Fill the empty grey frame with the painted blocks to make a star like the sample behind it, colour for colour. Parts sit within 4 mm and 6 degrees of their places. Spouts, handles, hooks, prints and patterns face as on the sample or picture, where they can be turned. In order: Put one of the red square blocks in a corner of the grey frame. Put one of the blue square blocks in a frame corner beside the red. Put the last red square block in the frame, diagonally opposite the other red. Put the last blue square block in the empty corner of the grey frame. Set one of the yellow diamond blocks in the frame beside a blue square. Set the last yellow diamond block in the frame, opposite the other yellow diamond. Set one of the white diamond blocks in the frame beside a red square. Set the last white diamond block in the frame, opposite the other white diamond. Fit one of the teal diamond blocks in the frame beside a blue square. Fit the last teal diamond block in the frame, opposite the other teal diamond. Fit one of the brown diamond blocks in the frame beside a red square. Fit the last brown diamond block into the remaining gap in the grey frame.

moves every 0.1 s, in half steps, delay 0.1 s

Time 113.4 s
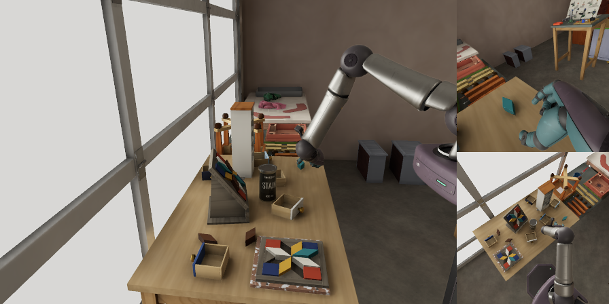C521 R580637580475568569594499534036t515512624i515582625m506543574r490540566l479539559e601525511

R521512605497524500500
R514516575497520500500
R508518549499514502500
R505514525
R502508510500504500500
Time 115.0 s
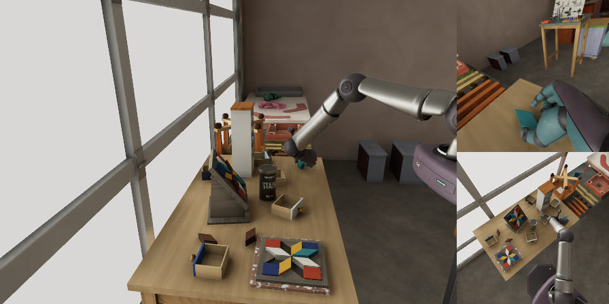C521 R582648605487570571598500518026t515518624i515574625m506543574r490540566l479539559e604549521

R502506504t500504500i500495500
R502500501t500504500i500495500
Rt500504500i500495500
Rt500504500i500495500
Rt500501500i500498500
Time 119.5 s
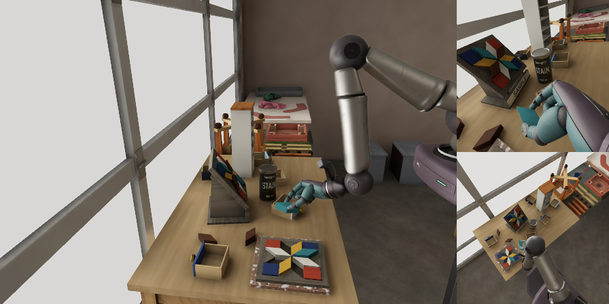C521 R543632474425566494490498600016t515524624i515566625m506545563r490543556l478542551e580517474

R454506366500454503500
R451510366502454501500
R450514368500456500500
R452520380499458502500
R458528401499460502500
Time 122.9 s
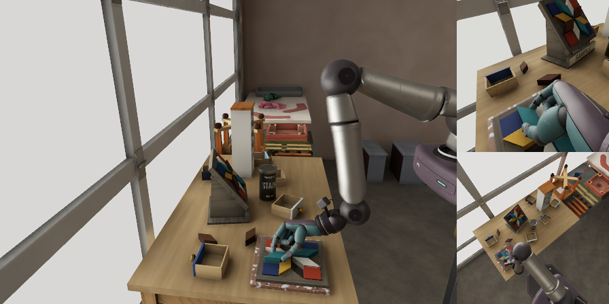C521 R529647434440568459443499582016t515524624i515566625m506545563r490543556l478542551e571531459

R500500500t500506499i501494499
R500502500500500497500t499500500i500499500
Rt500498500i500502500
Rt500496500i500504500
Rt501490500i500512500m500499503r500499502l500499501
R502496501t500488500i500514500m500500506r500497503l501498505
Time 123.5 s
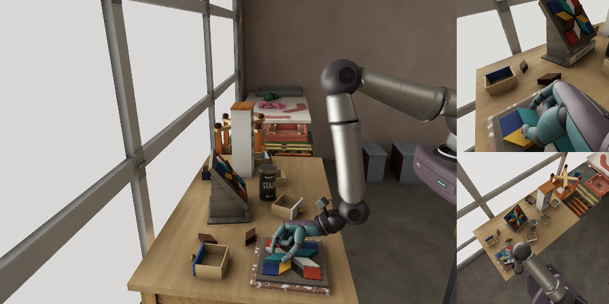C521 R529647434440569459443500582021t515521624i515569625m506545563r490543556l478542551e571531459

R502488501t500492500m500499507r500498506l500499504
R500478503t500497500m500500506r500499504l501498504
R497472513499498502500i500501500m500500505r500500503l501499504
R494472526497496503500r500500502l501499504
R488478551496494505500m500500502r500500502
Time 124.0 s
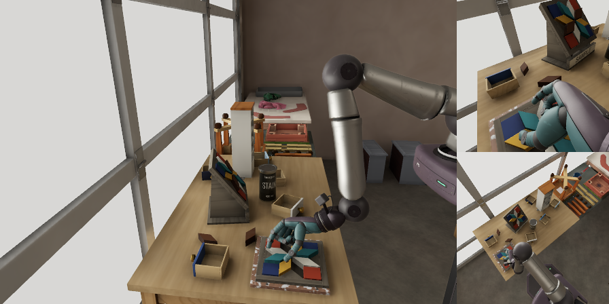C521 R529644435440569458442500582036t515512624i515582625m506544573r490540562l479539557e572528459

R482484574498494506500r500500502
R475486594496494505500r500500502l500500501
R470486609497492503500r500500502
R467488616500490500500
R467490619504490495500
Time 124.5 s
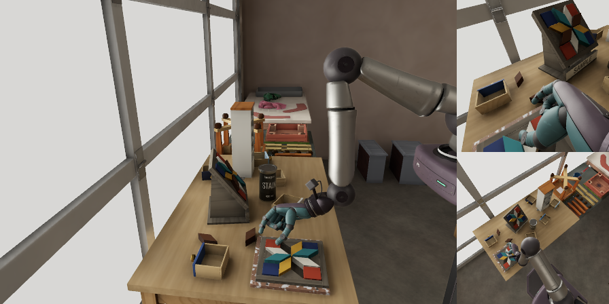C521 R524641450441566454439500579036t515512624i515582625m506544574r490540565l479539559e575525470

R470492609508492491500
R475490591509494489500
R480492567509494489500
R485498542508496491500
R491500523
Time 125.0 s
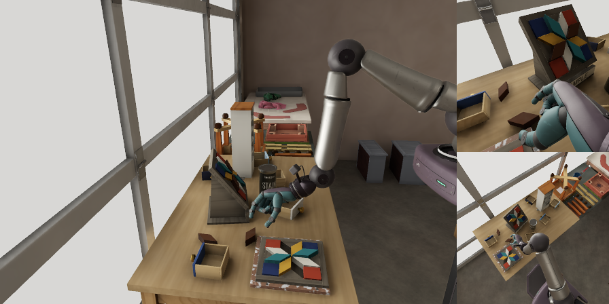C521 R518640469447571454434500575036t515512624i515582625m506544574r490540566l479539559e581520481

hold
hold
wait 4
R503500497
hold
hold
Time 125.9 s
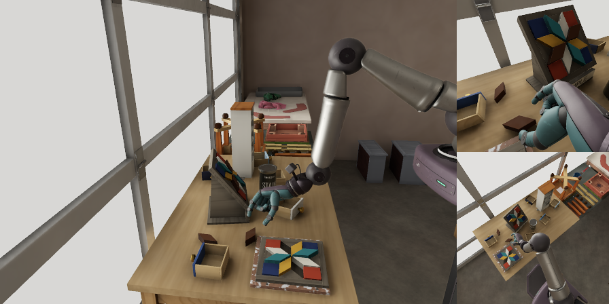C521 R517640471449573455434500575036t515512624i515582625m506544574r490540566l479539559e582519481

hold
hold
R492516491t500505500i500495500
R482534482
R472548474t500505500i500495500
R471550473t500504500i500495500
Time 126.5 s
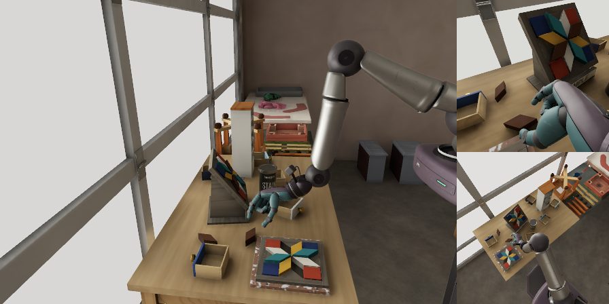C521 R516642470449573455434500575031t515515624i515578626m506544574r490540566l479539559e580521480

R478540479t500504500i500495500
R485528484t500504500i500495500
R491516492t500504500i500495500
Rt500504500i500495500
Rt500504500i500495500
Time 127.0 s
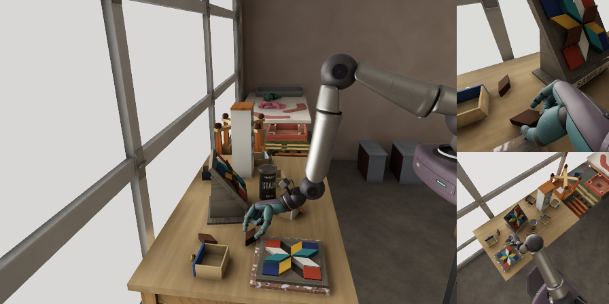C521 R512650466449573455434500575022t515521624i515571626m506544574r490540566l479539559e576529478

Rt500504500i500495500
Rt500504500i500494500
Rt500503499i500496499
R503494500t500507498i501492497m500500498r500501498l500501498
R503488500t500512497i501489496m500500497r500500497l501500497
R504476498500498500500m500500497l501500497
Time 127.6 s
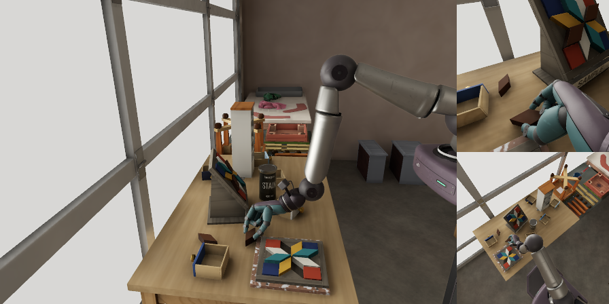C521 R511651466449573455434500575016t515524624i515566625m507544573r490540565l479539559e576530477

R508464494499494502500m500500497r500500497l501501497
R517454480496486505500t501512498m500500497r500500497l500500498
R531448463492478506500m500500497l500500498
R547452442489468507500m500500497r500500497l500500498
R562458421488460508500
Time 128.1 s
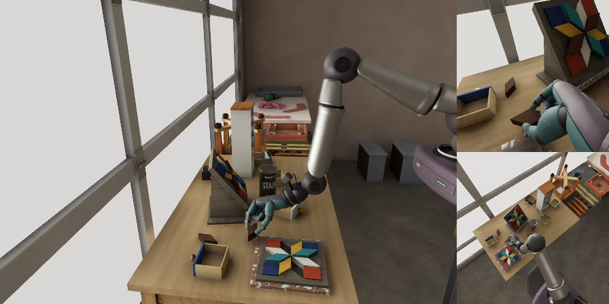C521 R514644463450572451430500571015t515524624i515566625m507544568r491540560l479539555e579524479

R573470405490454505500m500500497r499501497l500501498e517482520
R578478393492450503500e509488508
R579488389494448500500m500500497l500501498
R578496387498448499500
R572502394501452498500m500501498r500502499l500501499
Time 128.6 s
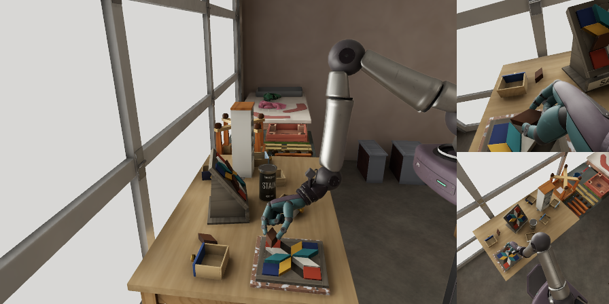C521 R527638444466567434412501547015t515525624i515566625m507544564r490541557l478541552e582520483

R564504407503458497500
R550506429503466497500
R535512453503474497500
R519514474501484498500
hold
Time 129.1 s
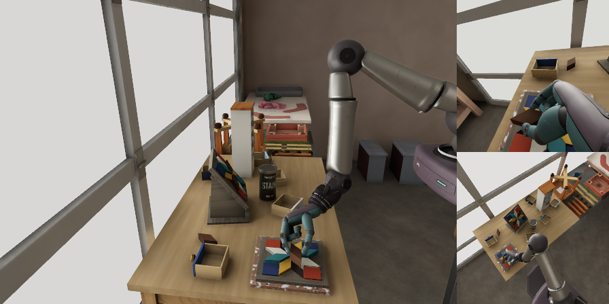C521 R540639427486568428402502521016t515525624i515566625m507545562r490543556l478542551e580520479

R505504497500496500500
hold
hold
hold
hold
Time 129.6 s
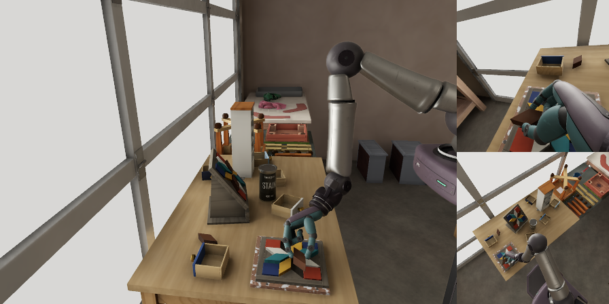C521 R541640425489569428402503517016t515525624i515566625m507545562r490543556l478542551e580521479

hold
R500512500
R499524502500498500500
R497526503
R498518506
R499510510
R500506513
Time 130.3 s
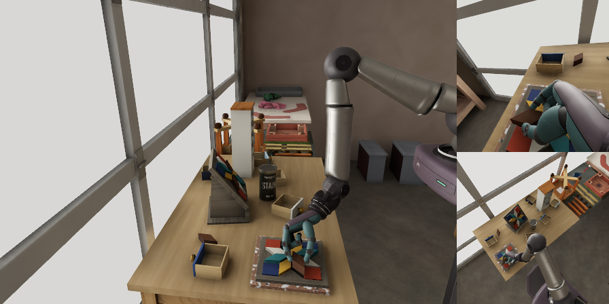C521 R540644425490569428401503516016t515525624i515566625m507545562r490543556l478542551e578525480

R500508513
R499512507502500501500
R503512500506500502500
R504510495509500502500
R504506495509500502500
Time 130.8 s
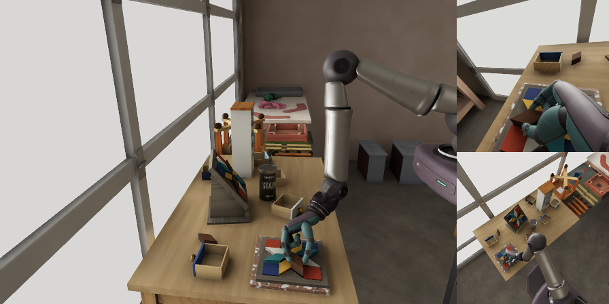C521 R540646427490569429401502516016t515525624i515566625m507545562r490543556l478542551e578527481

R503502497
hold
hold
hold
R503500500t501506499i501495499
R503502497502500501500t501500500i500499500
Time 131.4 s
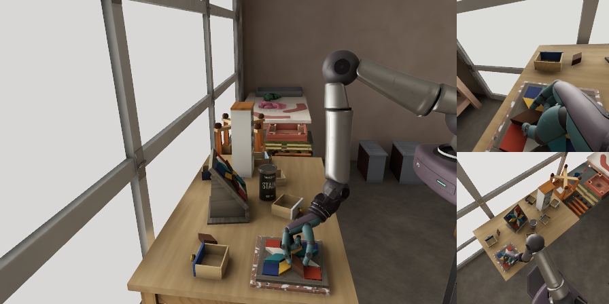C521 R540647427489572431401501516016t515525624i515566625m507545562r490543556l478542551e577527478

Rt500498500i500502500
Rt500496500i500504500
Rt500490500i500511500m500499503r500499502l500499501
R503496500t500488500i500517500m500499507r500497503l501497503
R503488500t500492500i500517500m500499509r500498506l501498505
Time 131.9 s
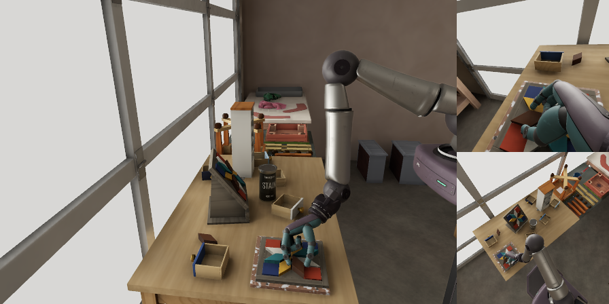C521 R540647426489572432401500516023t515520625i515571625m507545563r490542557l478541551e577527477

R502478501r500499504l500499503
R495468506503496500500i500501500m499500505r500500503l500500502
R484464513504490498500i500496500r500500502l500501503
R462470526507482498500r500500502
R439480537510474498500i500497500m500500501r500500502
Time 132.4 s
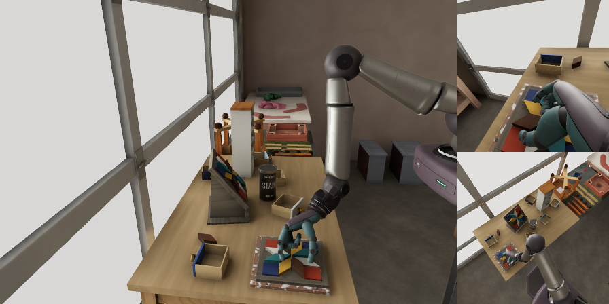C521 R540643427490573432401500515038t515511625i515585625m506543573r490540562l478539556e579522478

R415482551516466500500r500500502l500500501e516486524
R396476561523464501500r500500502e511488512
R386468566529464503500e502486486
R380464566533466504500l501499501
R380466563536466504500
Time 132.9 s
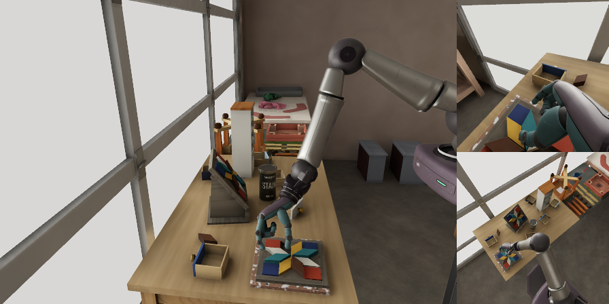C521 R524639436504580440400500493036t515511625i515582625m506543574r490540565l478540559e582519481

R381472562537468506500
R384480562538468508500
R388488560536470510500
R393494558538472511500
R398498555538472514500
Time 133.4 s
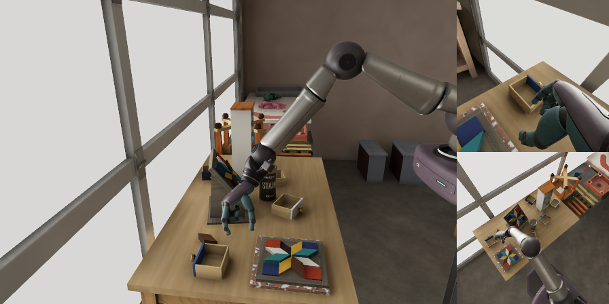C521 R500635450511592463404500471036t515512625i515582625m506543574r490540566l479539559e576522468

R403502552538474517500
R410508547538476520500e474570481
R425514539534480519500e479566487
R444518529528482516500e484558494
R464520517521486513500
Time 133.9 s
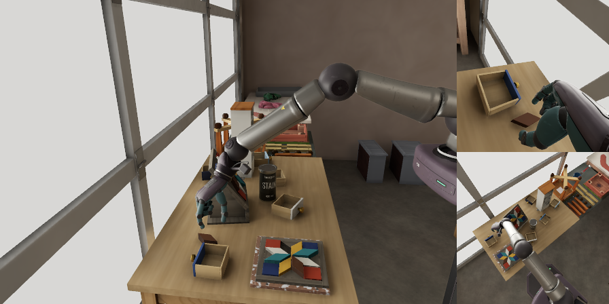C521 R480636461506599489411500455036t515512625i515582625m506543574r490540566l479539559e570535462

R481520510516490509500
hold
R499508502
hold
hold
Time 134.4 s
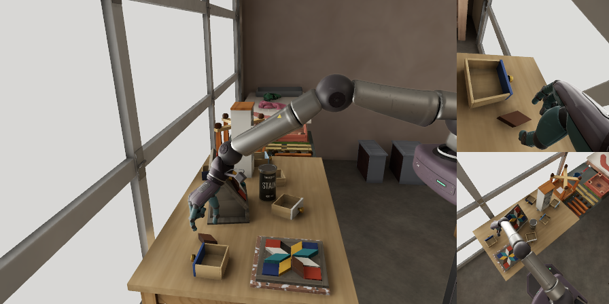C521 R475640463500600500414500449036t515512625i515582625m506543574r490540566l479539559e569540461

hold
R505516497t500504500i500495500
R508532494
R509546492499500502500t500504500i500495500
R508548491t500504500i500495500
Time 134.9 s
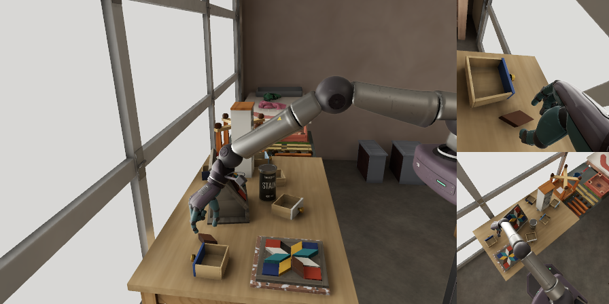C521 R476643463500600500414500449031t515515625i515577625m506543574r490540566l479539559e569542461

R508540494t500504500i500495500
R507528495t500504500i500495500
R504516498t500504500i500495500
R503506500t500505500i500495500
Rt500505500i500495500
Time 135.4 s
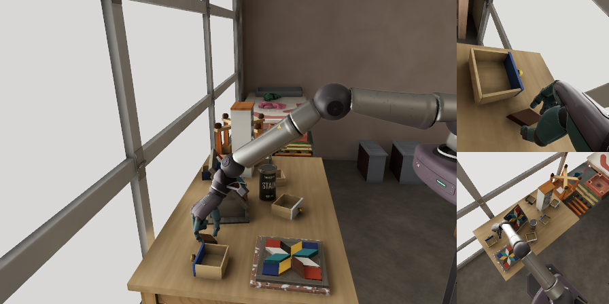C521 R476650462500600500414499449022t515520625i515571625m506543574r490540566l479539559e568546461

Rt500505500i500495500
Rt500505500i500495500
Rt500502499i500498499
Rt500506498i501494498m500500499r500500499l500500499
Rt500511497i501490497m500500497r500500497l500500497
R503492500t500512497i501489497l501500497
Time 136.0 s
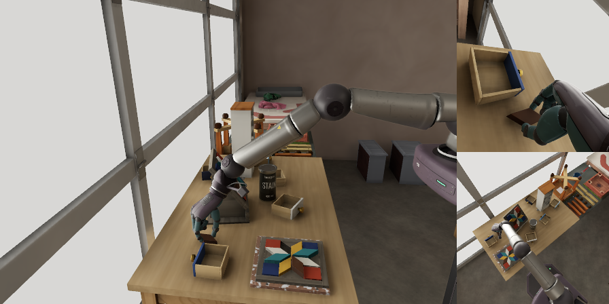C521 R476650462500600500414499449016t515524624i515567625m506543574r490540565l479539559e568547461

R503484500t501511498m500500497r500500497
R508468499498504499500m500500497r500500497l501501497
R518458500496508499500m500500497
R538450498490516497500m500500497r500500497l500500498e515428507
R562450495487524494500m500500497r500501497l500500498e524408515
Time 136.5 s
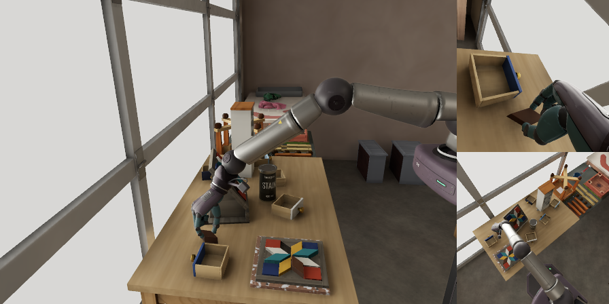C521 R478646461500600498413499451015t515525624i515566625m506544569r490540561l479540554e568543461

R588452489482532493500
R608456482482538493500m500500497r500501498l500501498
R623462476485540495500
R626468476488540498500m500501497r499501498l500501499
R610478479494532498500e562432587
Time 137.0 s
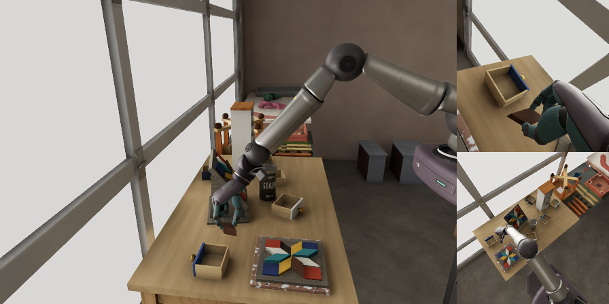C521 R496637458501599487404498473015t515525624i515566625m506544565r490541557l479541552e576521466

R588486483497522497500e548458573
R571492484500516497500r500502499l500501499e526464512
R564496484503514497500e507460443
R574500481507518498500e497452374
R586500479510524501500e499454331
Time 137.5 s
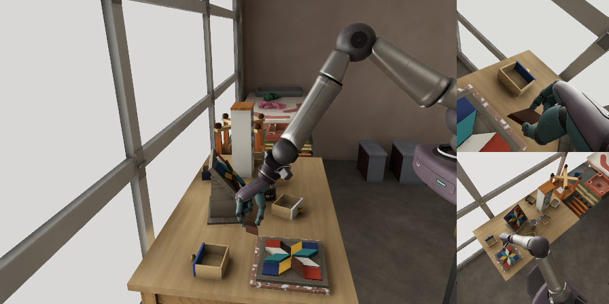C521 R512634455500599486401499488015t515525624i515566625m506545563r490543556l478542551e585510474

R599502477517532501500e508464297
R603504472523536504500
R591508470527534502500
R574514471526530501500
R551518478521524500500
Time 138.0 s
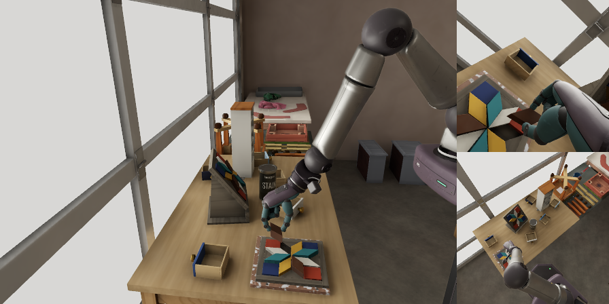C521 R530636449498600498400498508015t515525624i515566625m506545563r490543556l478542551e586504436

R531522485516518500500
R515518492
hold
R503504500
hold
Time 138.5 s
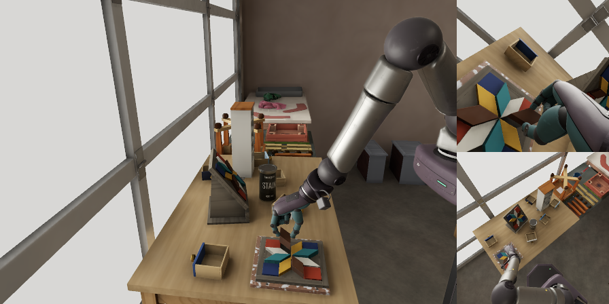C521 R535640447498600507402497517015t515525624i515566625m506545563r490543556l478542551e590509415

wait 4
R502498504
hold
hold
hold
R503512503
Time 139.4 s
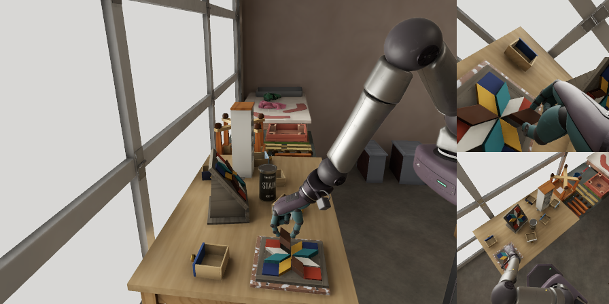C521 R535640447498600507402497517015t515525624i515566625m506545563r490543556l478542551e590509415

R503524503500498500500
R503528500
R504520495
R506512490
R507506485
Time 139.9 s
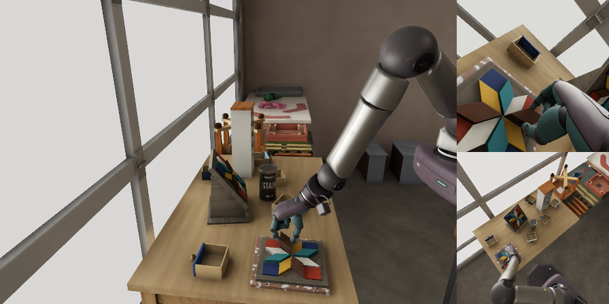C521 R536644447499600507401497516015t515525624i515566625m506545563r490543556l478542551e588513414

R506508490
R504512495497500500500
R500512503493500499500
R499510507490500499500
hold
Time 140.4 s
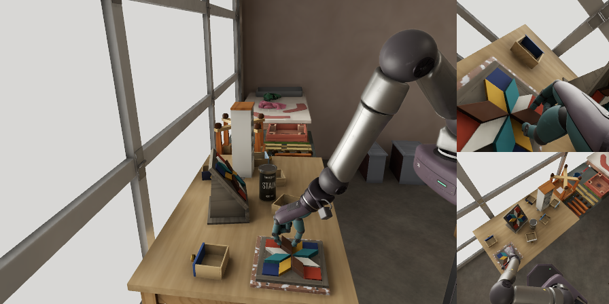C521 R536646445499600505401498516015t515525624i515566625m506545563r490543556l478542551e587514413

R502502504494500500500
R502500501
hold
hold
R502500504498500499500t500508498i502492498
Rt500503500i501497500
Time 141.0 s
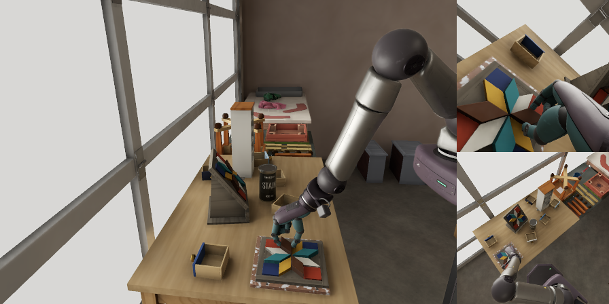C521 R536647445499600502401499516015t515525624i515566625m506545563r490543556l478542551e585514417

R502500504t500499500i500501500
Rt500497500i499503500
Rt500495500i499505500
R502498501t500484500i500517500m500499505r500498504l500498504
R502488501t500484500i500517500m500498507r500499504l500499503
